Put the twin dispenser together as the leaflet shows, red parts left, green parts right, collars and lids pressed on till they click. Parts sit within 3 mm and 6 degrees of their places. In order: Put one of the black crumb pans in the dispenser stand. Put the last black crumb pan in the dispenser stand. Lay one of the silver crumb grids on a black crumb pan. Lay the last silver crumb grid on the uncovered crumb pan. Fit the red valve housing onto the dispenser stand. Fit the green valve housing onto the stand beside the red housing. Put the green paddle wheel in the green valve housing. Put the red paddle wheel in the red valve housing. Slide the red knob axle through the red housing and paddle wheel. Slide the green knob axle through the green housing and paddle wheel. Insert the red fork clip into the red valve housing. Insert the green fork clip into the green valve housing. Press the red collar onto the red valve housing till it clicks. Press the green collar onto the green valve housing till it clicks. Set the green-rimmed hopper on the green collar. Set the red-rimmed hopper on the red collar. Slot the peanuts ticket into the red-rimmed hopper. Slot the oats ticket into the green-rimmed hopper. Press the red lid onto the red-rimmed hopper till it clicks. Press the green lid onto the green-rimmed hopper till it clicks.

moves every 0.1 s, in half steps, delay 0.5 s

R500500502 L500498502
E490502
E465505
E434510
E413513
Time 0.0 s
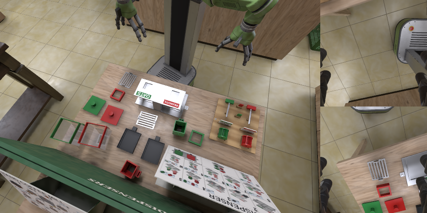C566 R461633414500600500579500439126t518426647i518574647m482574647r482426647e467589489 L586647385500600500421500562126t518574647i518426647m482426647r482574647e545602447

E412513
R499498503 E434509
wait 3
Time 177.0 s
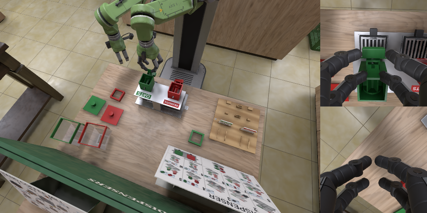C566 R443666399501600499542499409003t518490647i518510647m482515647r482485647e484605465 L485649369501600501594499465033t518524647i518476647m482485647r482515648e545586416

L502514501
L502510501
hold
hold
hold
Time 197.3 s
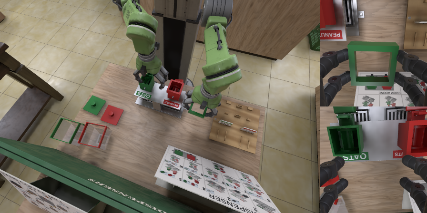C566 R485637342503600499593497463080t518452646i518548646m482548646r482452647e465592415 L533639311499600506592504461059t518536646i518461646m482461646r482536646e548591382

R391520496501498504500e488496495 L414488573498500501500e496508518
R391518496 L415490575e495498514
R394520500e487504489 L415496577500500500500e494494510
R399520500499500504500 L417504576499500498500e491496505
R415516500 L420518573
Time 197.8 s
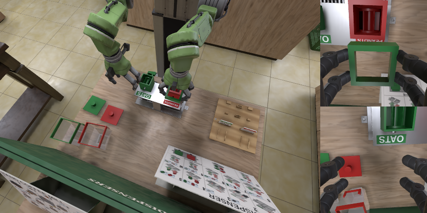C566 R457637340503600499593497464080t518452646i518548646m482548646r482452647e458592416 L510636328498600503594503466059t518536646i518461646m482461646r482536646e547590391

R438512502 L429530567498502499500
R467504501 L451540548
L474544528
L492528510
hold
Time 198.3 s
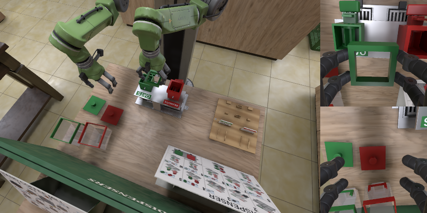C566 R428642340502600500593498464080t518452646i518548646m482548646r482452647e451593412 L486636348500600501594500466059t518536646i518461646m482461646r482536646e545590395

hold
L502500501
hold
hold
L498508501503500495500
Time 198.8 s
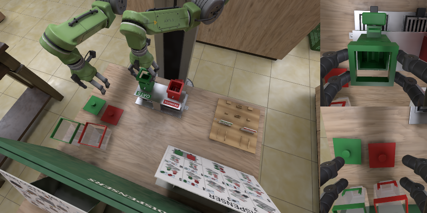C566 R424643340501600499593499464080t518452646i518548646m482548646r482452647e450593411 L479644355501600500594499465059t518536646i518461646m482461646r482536646e543593395

L496518499503502489500
L496518499505502488500
L498514501504502491500
L500510500
L502508501499500498500
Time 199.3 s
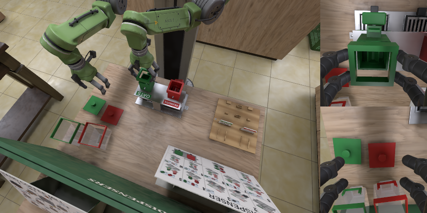C566 R424643340501600499593499464080t518452646i518548646m482548646r482452647e450593411 L479644355500600500594500465059t518536646i518461646m482461646r482536646e544594395

L505504503
L508502506
L507502504499500502500
L505502503499500504500
L502504501498500507500
